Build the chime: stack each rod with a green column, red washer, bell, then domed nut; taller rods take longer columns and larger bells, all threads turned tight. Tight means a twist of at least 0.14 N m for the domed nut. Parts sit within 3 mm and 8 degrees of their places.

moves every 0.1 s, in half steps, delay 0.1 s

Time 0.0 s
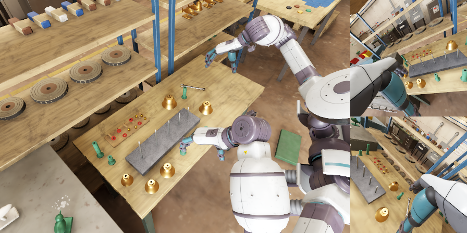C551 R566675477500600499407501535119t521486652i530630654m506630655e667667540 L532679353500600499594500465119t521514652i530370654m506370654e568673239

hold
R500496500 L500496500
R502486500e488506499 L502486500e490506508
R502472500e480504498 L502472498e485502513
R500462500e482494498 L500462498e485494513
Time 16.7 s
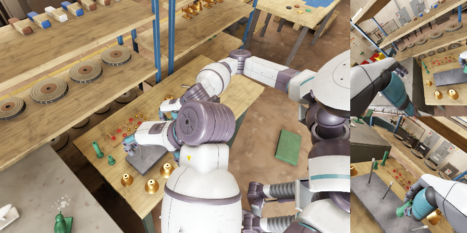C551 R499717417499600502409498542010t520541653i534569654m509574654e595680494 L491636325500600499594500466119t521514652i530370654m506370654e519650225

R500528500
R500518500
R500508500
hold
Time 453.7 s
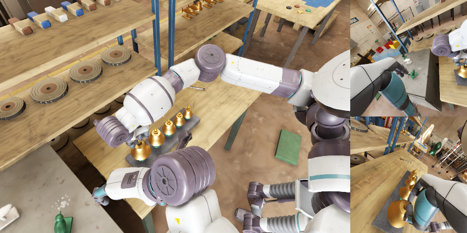C551 R466706381499600499572501569000t524543633i527570636m509555580e537631422 L477642297500600500599500490119t521514652i530370654m506370654e541647202

R498504498498604498500
R498504500498604500500
R498504500498606500500
R498504500498606500500
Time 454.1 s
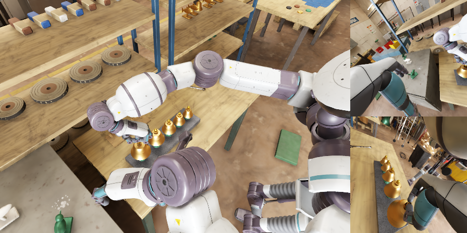C551 R466706381499600500600501500000t524542633i527570636m509556579e537637422 L477642297500600500599500490119t521514652i530370654m506370654e541647202

R498504500498606500500
R498504502496604499500e538500605
R496504501496604499500
R496504501496606501500
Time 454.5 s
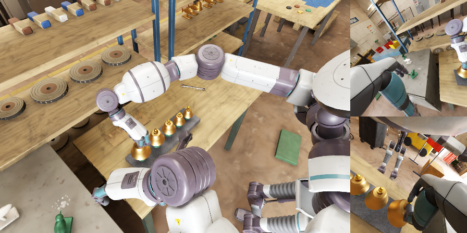C551 R465706381500600501572501431000t524542632i527570636m509556579e542638439 L478642297500600500599500490119t521514652i530370654m506370654e541647202

R498504502496606501500
R497504503496606501500
R497502503496602501500e564442582
R498502502497596503500
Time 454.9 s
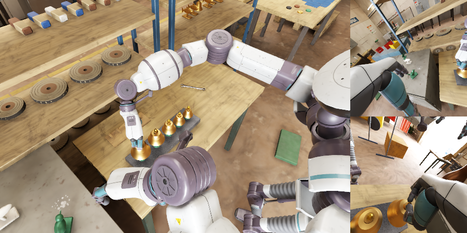C551 R465706381501600501504501400000t525542632i527570636m509556579e554633460 L478642297500600500599500490119t521514652i530370654m506370654e541647202

R500502502497584503500
R500502502497568503500
R500502500498542502500
R500502500
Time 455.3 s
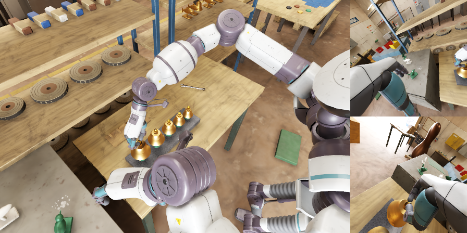C551 R464706382500600501446500416000t524542632i527570636m509556579e562614466 L478642297500600500599500490119t521514652i530370654m506370654e541647202

hold
hold
Rt501507498i501491495
R500504500500498502500t501503499i501496498
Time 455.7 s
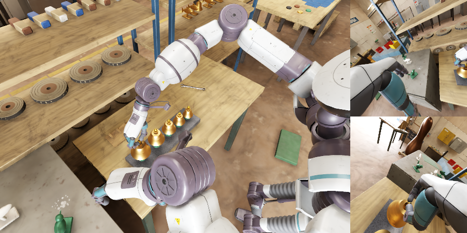C551 R464705382500600500440500420000t524542633i527570636m509556579e563611465 L477642297500600500599500490119t521514652i530370654m506370654e541647202

R500504502500494502500t500499500i501500500
R502504502500490500500i500501500
R502504502500474500500
R500502500500454500500t500498500i499502500
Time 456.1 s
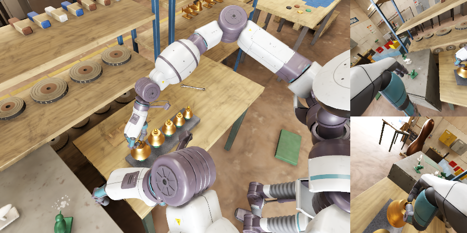C551 R464706382499600500443499417001t524542633i528570636m509556579e563613466 L478642297500600500599500490119t521514652i530370654m506370654e541647202

R500502502500430500500t500497500i500502500
R498502500498414500500t500494500i499507499m500499502
R498502500498402498500t500494501i499510499m500499507
R498502498500394498500t500497501m500498509
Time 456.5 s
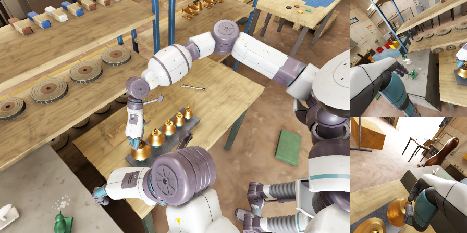C551 R465706382499600500486499401006t524538632i527574636m509556579e558630466 L478642297500600500599500490119t521514652i530370654m506370654e541647202

R499500494502390498500i500503500m500499509
R501500494502388498500t500501500i500499500m500500507
R501498496502388498500
R500500498504390499500e452496374
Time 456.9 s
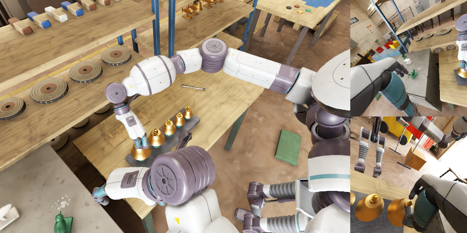C551 R465707381499600498560499420012t524535633i526581635m509554590e545640446 L477642297500600500599500490119t521514652i530370654m506370654e541647202

R500500498504390499500m500500501
R502498498504388499500e474496408
R503498497504388501500e483474431
R500498498506390501500e493450449
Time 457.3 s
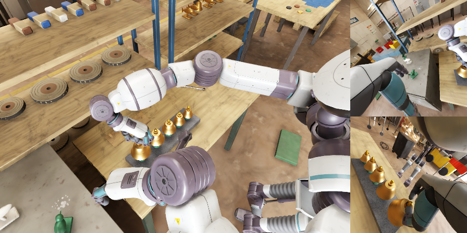C551 R466707381500600497599500488011t524536633i526580635m509554592e537640425 L477642297500600500599500490119t521514652i530370654m506370654e541647202

R500494500506390501500
R502498500504388501500e503472505
R500498502502388502500
R500498502502388502500e515446534
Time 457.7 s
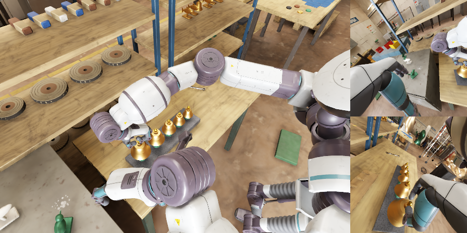C551 R466706381501600498577501563011t524536633i526580635m509554592e537631420 L478642297500600500599500490119t521514652i530370654m506370654e541647202

R500498502502390502500e524424540
R500498500502390502500
R502496500502388502500
R502498502500388502500
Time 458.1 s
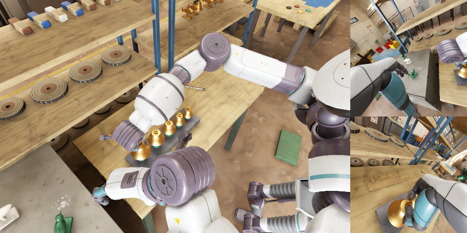C551 R465706381501600499508501600011t524536633i526580635m509554592e541619429 L477642297500600500599500490119t521514652i530370654m506370654e541646202

R499498504498388502500
R500498502498388502500
R500498500498388502500
R500498500498390502500
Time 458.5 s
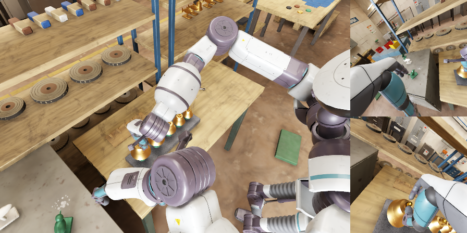C551 R465706382501600501433500574011t524536633i526580635m509554592e550613446 L477642297500600500599500490119t521514652i530370654m506370654e541646202

R500498500495404503500
R500498502495422503500
R500500502496450501500
hold
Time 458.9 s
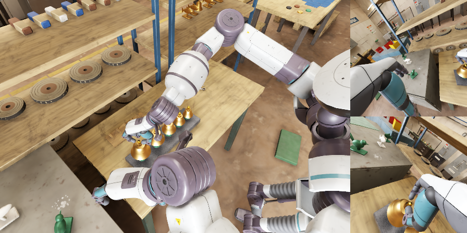C551 R465706382500600501401500515011t524536633i526580635m509554592e560614463 L478642297500600500599500490119t521514652i530370654m506370654e541646202

hold
hold
hold
R500500500t500503500i500496500
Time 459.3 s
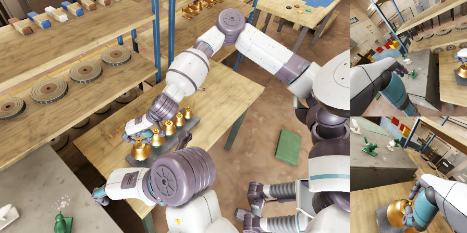C551 R465706382500600500400500506011t524536633i526580635m509554592e561615466 L477642297500600500599500490119t521514652i530370654m506370654e541646202

R500500500500502500500t500504500i500495500
R498500500i501495500
R498500500500502500500i501495500
R498500500500502500500t500502500i501495500
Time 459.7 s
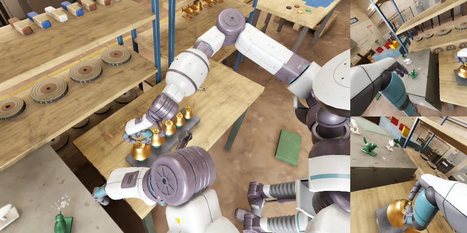C551 R465706382500600500400500507005t524539633i526576635m509554592e561615466 L477642297500600500599500490119t521514652i530370654m506370654e541646202

R498500500500504500500t500503500i500495500
R500500500500510500500t500503500i500495500
R500500500500518500500t500499500i500495500
R500500500500534500500t500501499i500499499
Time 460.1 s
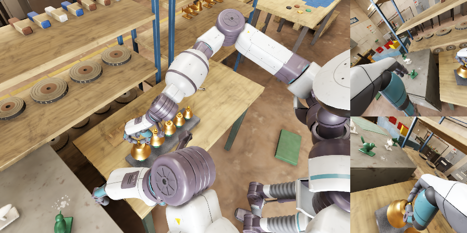C551 R465706382500600500401500511001t524541634i527570636m509554592e561615465 L478642297500600500599500490119t521514652i530370654m506370654e541646202

R500502500500554500500t501504498i501496497m500500498e475486457
R502502500502576500500t501509496i501494495m500499496
R502500498502594498500t501509496i501492495
R502502498502606498500t501510496i502492496m500500496
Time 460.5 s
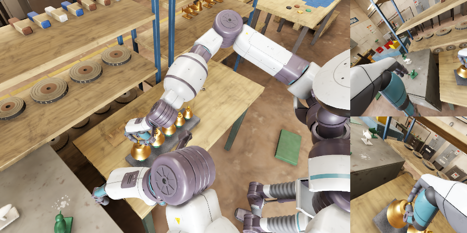C551 R465706382500600499411501546000t524541633i527570635m509554591e556614457 L478642297500600500599500490119t521514652i530370654m506370654e541646202

R500502498502608498500t501509497i502491496m500500496e445512397
R500502498504608499500m500500496
R500504498503608497500m500500496
R500504498503608497500
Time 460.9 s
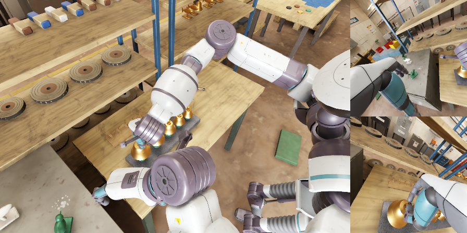C551 R466706382499600498469501595000t524542633i528570636m509553585e546616439 L478642297500600500599500490119t521514652i530370654m506370654e541647202

R500504498503608497500i501491495m500500496e468538423
R499504496502608498500e472566442
R499504496502608498500e476568452
R500506498501608496500m500501498e483544455
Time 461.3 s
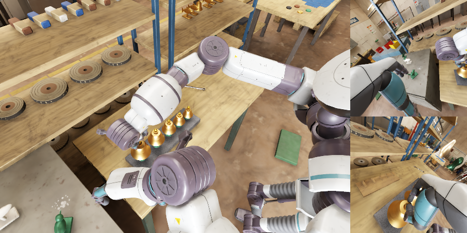C551 R466706382499600499546501589000t524543633i527571636m509554581e539626425 L478642297500600500599500490119t521514652i530370654m506370654e541646202

R501506496500608498500e489520465
R499506496500608500500
R499506496498608500500m500502499e496550518
R498506498498608498500
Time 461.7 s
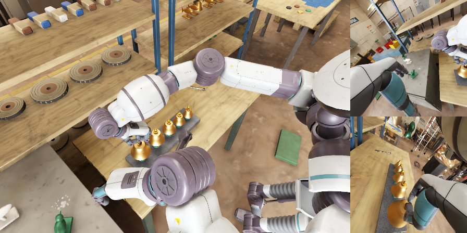C551 R466706381499600500595501530000t524543633i527570636m509555579e536633420 L478642297500600500599500490119t521514652i530370654m506370654e541647202

R497506497498608498500e514520556
R497506497498610500500
R496506499498610500500
R496506499496610499500
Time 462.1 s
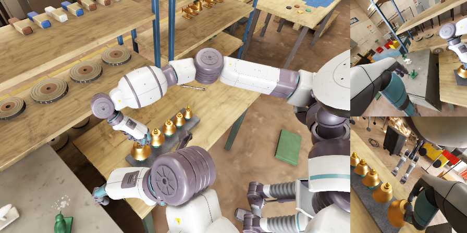C551 R466706381499600501589501454000t524543633i527570636m509556578e539638431 L478642297500600500599500490119t521514652i530370654m506370654e541647202

R496506499496608501500
R496504501496608501500
R496504501496610501500e566462607
R496504501496606501500
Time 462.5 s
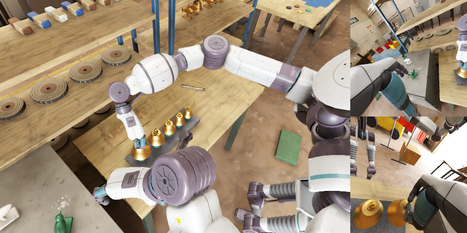C551 R465706381500600502530502405000t525543633i527570636m509556578e549636454 L478642297500600500599500490119t521514652i530370654m506370654e541647202

R498504502495598503500
R498504502495586503500
R498504500497572503500
R498504500498550502500
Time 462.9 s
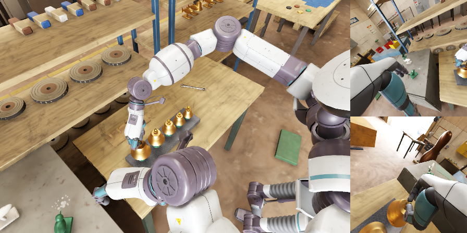C551 R464706382500600501460501408000t525542633i527570636m509556578e560621467 L478642297500600500599500490119t521514652i530370654m506370654e541647202

R498504500498524502500
hold
hold
hold
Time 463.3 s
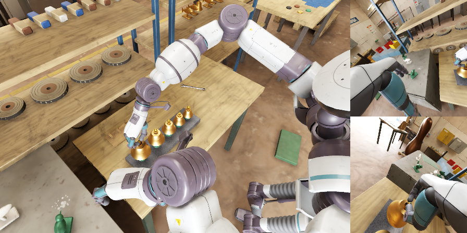C551 R464706382499600499440499420001t524542633i527570636m509556578e563611466 L478642297500600500599500490119t521514652i530370654m506370654e541647202

R498500500500500500500
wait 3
R500500500
hold
Rt501508497i502490494
hold
Rt501506498i502493496
R500502500500498500500t500502499i500497498
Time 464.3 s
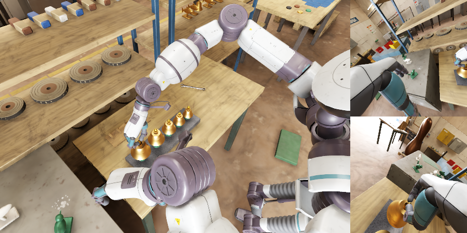C551 R464705382499600499440499420001t524542633i527570636m509556578e563611466 L477642297500600500599500490119t521514652i530370654m506370654e541647202

R500504500t500499500i500501500
R500504500500496500500
R500504502500490500500t500499500i500502500
R500504502500472500500t500498500
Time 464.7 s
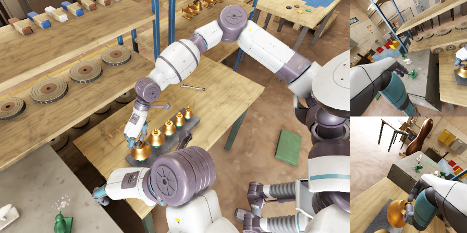C551 R464706382499600499442499418002t524541633i527571636m509556578e563612466 L478642297500600500599500490119t521514652i530370654m506370654e541647202

R500502502500454500500t500496500i499504500
R500502500500432500500t500493500i499508500m500499504
R500502500500414500500i499509499m500498509
R498502498500402498500t500498500i499506499m500498509
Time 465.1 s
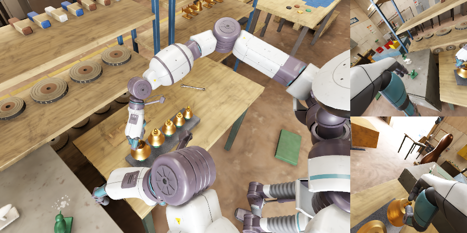C551 R465706382499600500478499403010t524536633i526577636m509556581e560625468 L478642297500600500599500490119t521514652i530370654m506370654e541647202

R499502496500394498500t500501500i500502500m500499509
R499500494500390498500m500500506
R501500496502390498500
R501500496504390499500
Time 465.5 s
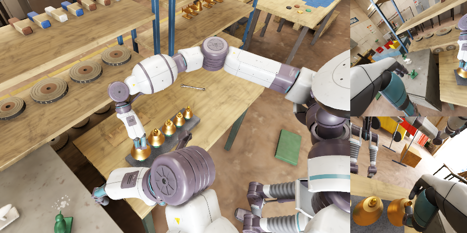C551 R465707381499600498552499414011t524536633i526581635m509554591e548639452 L477642297500600500599500490119t521514652i530370654m506370654e540647202

R503500497504388499500m500500501
R503500497506388499500
R500498498506390499500
R500498498506390499500e486466425
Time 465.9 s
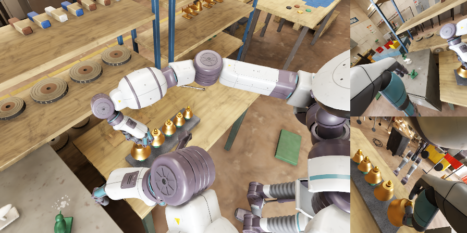C551 R465707381499600497598500478011t524536633i526581635m509554593e538641429 L477642297500600500599500490119t521514652i530370654m506370654e540647202

R500498498506390501500e493450449
R502496500506388501500
R502498500504388501500e505472507
R500496502503390503500
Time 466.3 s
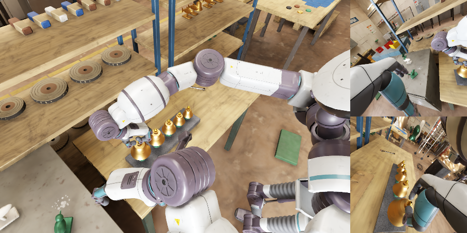C551 R466707381500600498583501556011t524536633i526581635m509554593e536633419 L477642297500600500599500490119t521514652i530370654m506370654e541647202

R498498502502390502500e517440533
R500496502502388502500e524420538
R502498500502388502500
R502498500502390502500
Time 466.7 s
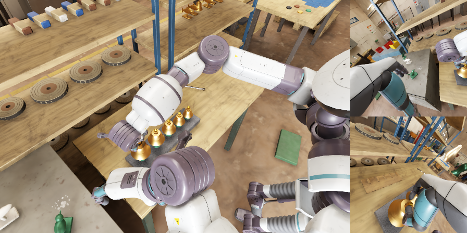C551 R466707381501600499517501598011t524536633i526581635m509554593e540622426 L477642297500600500599500490119t521514652i530370654m506370654e541647202

R500500502500390502500e540468587
R497498503498390502500
R499498504498388502500
R500496500497388503500
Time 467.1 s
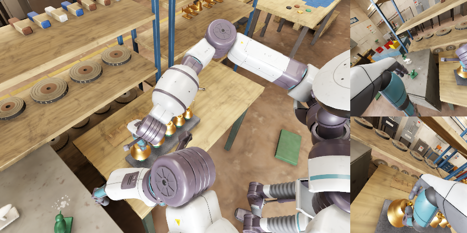C551 R465707382502600501441501581011t524536633i526580635m509554593e547615442 L477642297500600500599500490119t521514652i530370654m506370654e541647202

R500496500495390503500
R500498500495404503500e554506588
R500500502495422503500
R500500500498452502500
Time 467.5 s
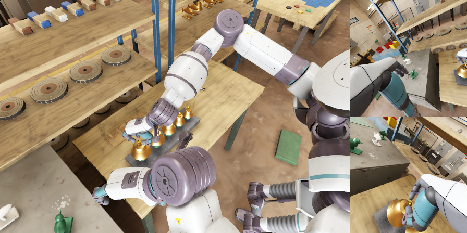C551 R465706382501600501402500521011t524536633i526580635m509554593e558614460 L478642297500600500599500490119t521514652i530370654m506370654e541647202

R500500500498480502500
hold
hold
R500500500498500500500i500499500
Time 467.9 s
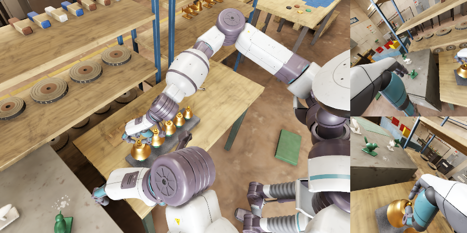C551 R465706382500600500400500506011t524536633i526580635m509554593e561615465 L477642297500600500599500490119t521514652i530370654m506370654e541647202

Rt500503500i500496500
R498500502500502500500t500504500i500495500
Ri501495500
R500500498500502500500t500503500i501495500
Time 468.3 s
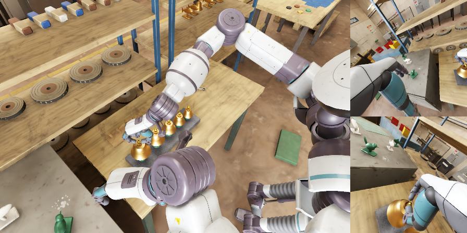C551 R465706382500600500400500506006t524539633i526576636m509554593e561615465 L477642297500600500599500490119t521514652i530370654m506370654e541647202

R500500498500504500500t500502500i501495500
R500500500500504500500t500502500i500495500
R498500500500510500500t500503500i500495500
R498500500500518500500t500504500i500499500
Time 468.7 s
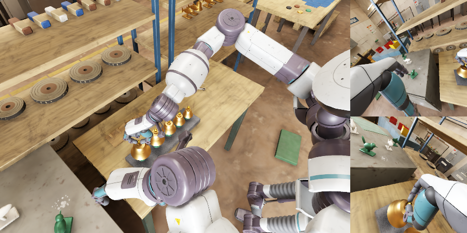C551 R465706382500600500400500509001t524541633i527571636m509554593e561615465 L477642297500600500599500490119t521514652i530370654m506370654e541647202

R500500500500536500500t500502499i500498499
R500502500500554500500t501505497i501495496m500500497
R500502500500576498500m500499496e463486436
R500502500502594498500t501506497i502492496
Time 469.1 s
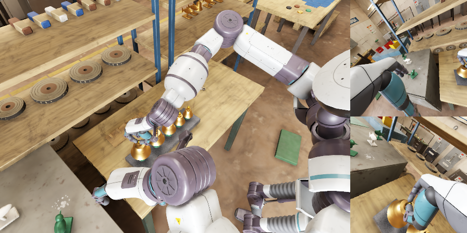C551 R465706382500600499408501539000t524542633i527570636m509554591e558615460 L478642297500600500599500490119t521514652i530370654m506370654e541647202

R502502498502606498500t500507498m500500496
R502502498502608498500m500500496
R502502498502608498500t501508497i501492496m500500496
R502504498505608497500i501491495m500500496
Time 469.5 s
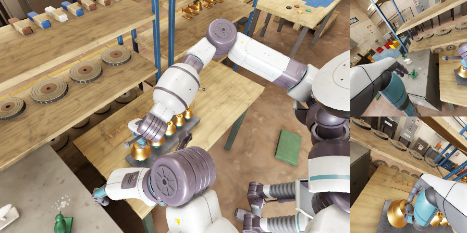C551 R466706382500600498460502592000t524542633i528570636m509554586e548615444 L478642297500600500599500490119t521514652i530370654m506370654e540647202

R502504498505608497500t501509496i501490495m500500496e460534413
R501504496503608497500e467534419
R501502496502608498500m500501497e470568442
R501504496500608498500e475572455
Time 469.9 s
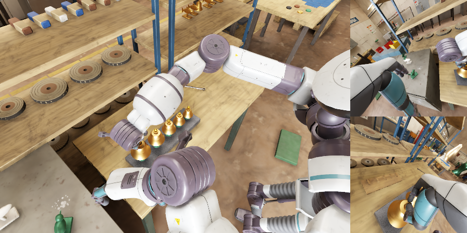C551 R466706382499600499537501593000t524543633i527570636m509554582e540622427 L477642297500600500599500490119t521514652i530370654m506370654e541647202

R500506498500608498500e483542457
R501506496500608498500m500501498e488522464
R499504496500608498500
R499504496500608498500e500550516
